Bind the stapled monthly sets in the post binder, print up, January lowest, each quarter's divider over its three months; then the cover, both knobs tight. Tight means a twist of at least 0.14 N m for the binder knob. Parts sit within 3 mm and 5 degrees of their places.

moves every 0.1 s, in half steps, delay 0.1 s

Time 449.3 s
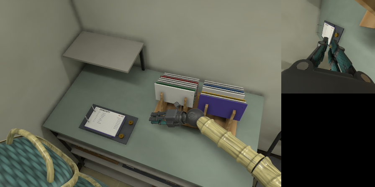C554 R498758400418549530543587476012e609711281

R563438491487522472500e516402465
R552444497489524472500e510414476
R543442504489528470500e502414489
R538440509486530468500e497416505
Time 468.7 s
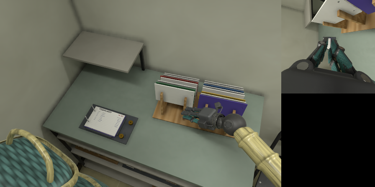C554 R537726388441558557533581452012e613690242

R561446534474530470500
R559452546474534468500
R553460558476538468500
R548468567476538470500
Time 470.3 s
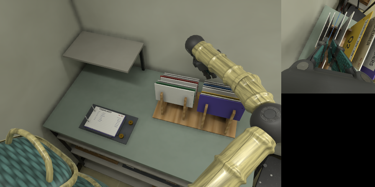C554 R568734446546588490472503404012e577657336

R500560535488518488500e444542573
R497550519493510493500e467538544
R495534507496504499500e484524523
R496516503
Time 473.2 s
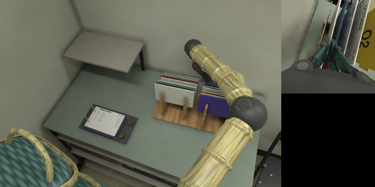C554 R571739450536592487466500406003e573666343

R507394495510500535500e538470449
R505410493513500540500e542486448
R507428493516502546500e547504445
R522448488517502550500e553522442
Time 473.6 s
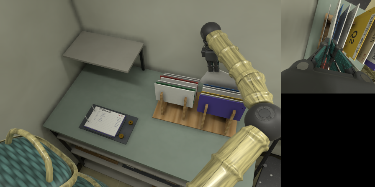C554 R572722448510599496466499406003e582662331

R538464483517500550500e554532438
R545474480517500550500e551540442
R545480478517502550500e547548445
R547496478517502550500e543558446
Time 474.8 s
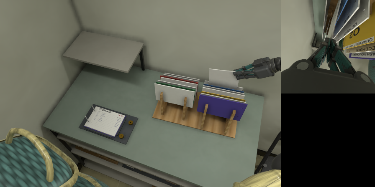C554 R602728435421554528466499406003e602697307

R507530495502500510500
R500516498
hold
hold
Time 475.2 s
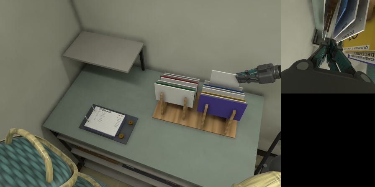C554 R603730434419551529466500406003e602700307

hold
R500500502500500500500
hold
hold
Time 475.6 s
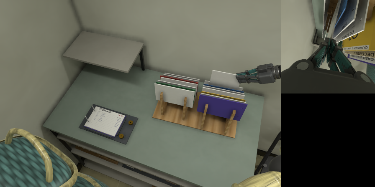C554 R603730435419551529466499406003e602700307

hold
R498498500500500500500
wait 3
R498498500500500500510
R498498500500500500506
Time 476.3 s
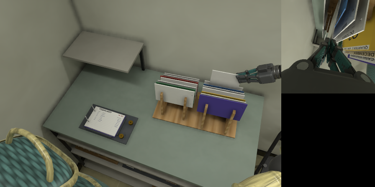C554 R603730435419551529466499406005e602700307

hold
R494500501496500491500
R490504502492500479500
R486500502490500465500
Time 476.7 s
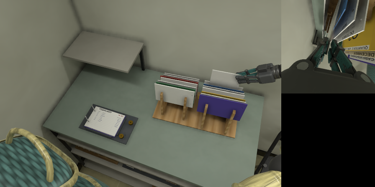C554 R603730435421555528466499406012e602697307

R483494505486500456500
R483490505483500450500e496440511
R483490507481498449500e488444514
R483490507481500449500
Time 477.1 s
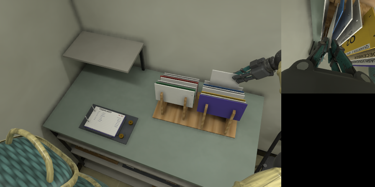C554 R599730436448584518466499406012e601685308

R483488507483500448500
R483488505483498448500
R485488505483498450500e475448531
R487490504484500458500e477464529
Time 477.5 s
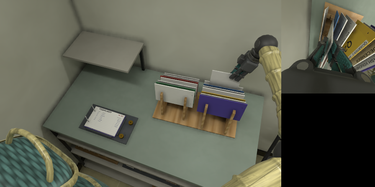C554 R596728437479598507466500406012e597672314

R491494504489500470500e480472526
R494496503493500483500
R498498500497500492500
hold
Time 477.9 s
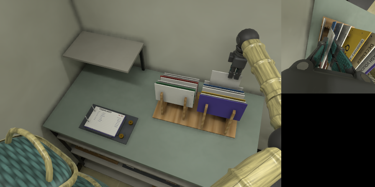C554 R595727438499600500466499406012e594668317

hold
hold
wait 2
R496500499
hold
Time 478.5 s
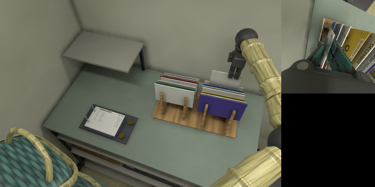C554 R594727438499600500466499406012e594668317

hold
R498498500500500500488
hold
hold
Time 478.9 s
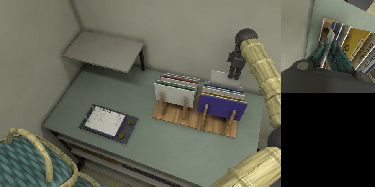C554 R594727438499600500466499406004e594668317

hold
hold
hold
R498472500
R500442502
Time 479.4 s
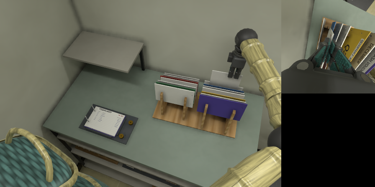C554 R594725438499600500466499406003e593667317

R501410506e487466504
R502392510e481466509
R495384509502498502500e481458507
R480394503507494503500e489460496
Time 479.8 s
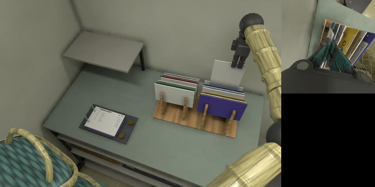C554 R594701440498600501467501406003e590658319

R440430496520486509500
R401472493533476514500
R384500490540470517500e548528428
R382512488540470519500e547544435
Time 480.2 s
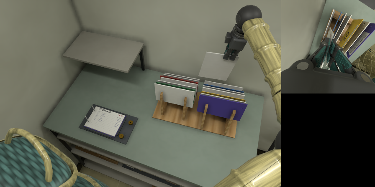C554 R576694438489597521481519404003e596658308

R380518489538468522500e541550442
R378518487536468522500e534552451
R375520483536468520500e529552458
R377520481536468520500e526554463
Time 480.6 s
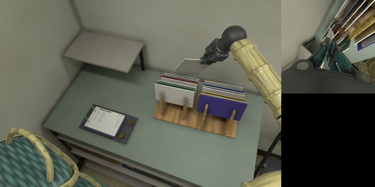C554 R550698436469585542499544410003e603668297

R378526479534468520500e521560472
R380530479534468520500e517562481
R380534477532468521500e512566490
R382538476532468519500e508572499
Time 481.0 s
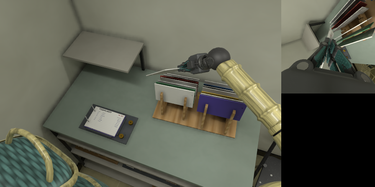C554 R521705431444565552512568427003e606680293

R386546475530468519500
R388554473530468519500
R392558474529468517500e495592515
R394564476527470516500e488600524
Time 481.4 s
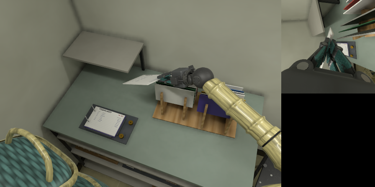C554 R500715426428548549517582445003e606697296

R397568478525474516500e482606525
R398572477525476516500
R401570481525480516500
R403578483525482516500e459628523
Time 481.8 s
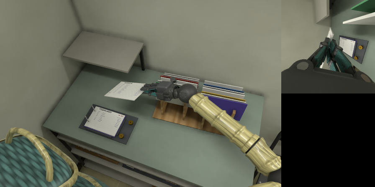C554 R476732421414528542515593468003e601719302

R406578486525486516500e451638519
R409580490523490516500e444638514
R413580491521492515500e436634507
R419580492521494513500e429632500
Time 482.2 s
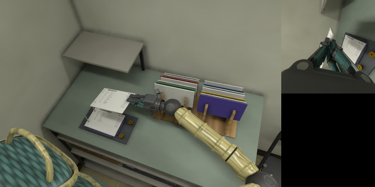C554 R459747420409513539507598483003e589748306

R428578494518496511500e428624493
R438574495516498509500e429614486
R451568497512498508500
R461564497509498506500
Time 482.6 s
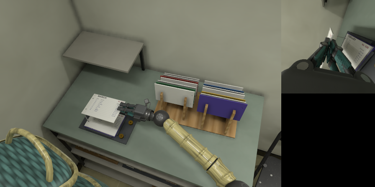C554 R444766419407501537500600497003e574773304

R471558499507500505500
R480550500505502505500
R487540498e466540482
R494532499
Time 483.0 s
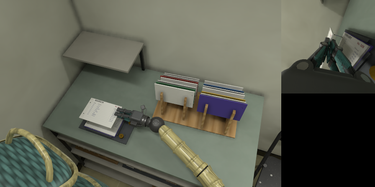C554 R440776419407497538497600500003e565784300

R498518498
hold
hold
hold
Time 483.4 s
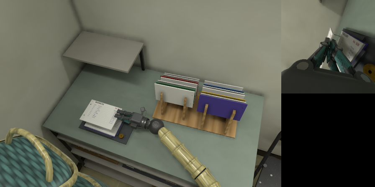C554 R440777419407498538497600500003e564785299

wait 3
R500498500
hold
hold
R500500500
hold
R500500500
R502502500
R504506499
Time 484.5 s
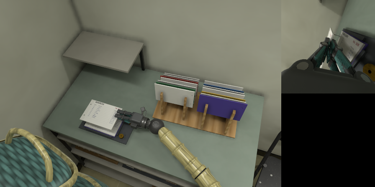C554 R441777419407498538497600500003e564785299

R502508500
R500508500
R500510500
R500514500
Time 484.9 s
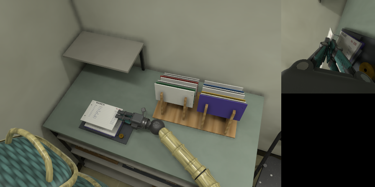C554 R441779419407498538497600500003e563786298

R500522498
R498532498
R498530498499500494500e498500502
R500502500500500500500
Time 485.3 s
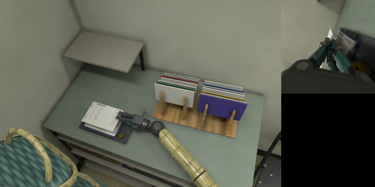C554 R441783419407498538497600500003e562788297

hold
hold
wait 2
R500496500496500491500
R498494502493500481500
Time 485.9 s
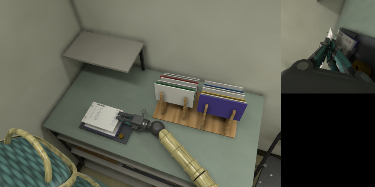C554 R441783419408503538502600498003e564785299

R498496502493498481500
R498506500493498485500
R498518500496500491500
R500526500
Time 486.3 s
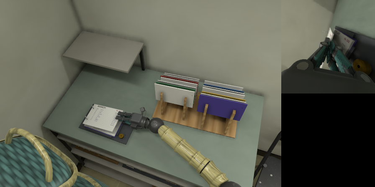C554 R440784419408513537512599494003e572773306

R500520498
hold
hold
R502500502500500498510
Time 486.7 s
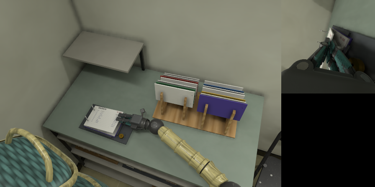C554 R440787419408513537512599494003e571774305

R502500500500500498506
R500500500e495506497
Re493510495
R500500498
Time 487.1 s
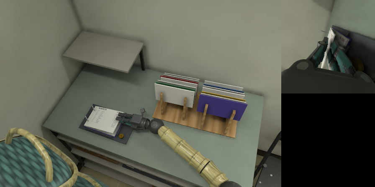C554 R440787419408514537513599494012e571775305

R513502496496500491500
R528506489490500479500
R538500487489500473500
R539488489486500476500
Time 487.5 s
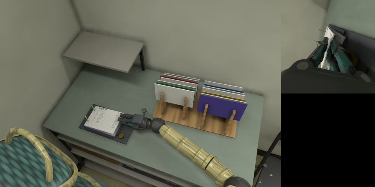C554 R447788417412530536527595488012e580759310

R524452510476506490500e539386546
R506422535464516504500e520396555
R495418550461522507500e505398564
R493428554460522505500e498390567
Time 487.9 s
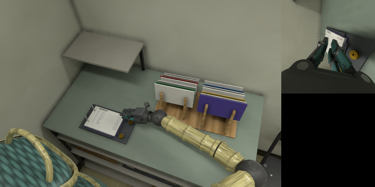C554 R448775423415537537524590464012e586736321

R499440549464522500500e497374563
R503452540471520495500e494370556
R506456535474520492500e488370549
R510458535476520488500e480368546
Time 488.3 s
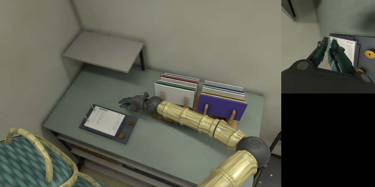C554 R449762433424550541517577438012e584709334

R514460534476518482500
R520460533478518478500
R527458536477522474500
R534456541476526466500e451370531
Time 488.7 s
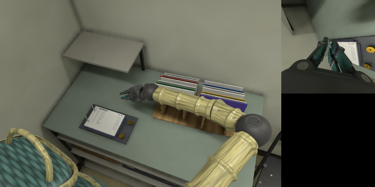C554 R455754441441569541518561423012e578681342

R542456543477528461500e440378531
R546458543477528459500e438392527
R552462544477528459500e432406528
R556464543479530461500e428416527
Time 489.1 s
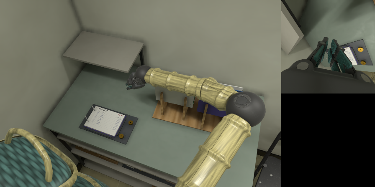C554 R464746449468587537517544412012e565657348

R561466544479532461500e426430527
R564470541479532461500e424442530
R568474539479532463500e424454530
R571478534479534463500e422466532
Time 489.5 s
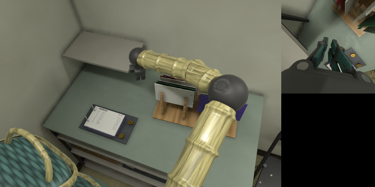C554 R479739458502596526504526404012e549644354

R574482528477534463500e425480534
R575484523475532464500e425490536
R574490515476532466500e429502535
R573494509476530468500e435512536
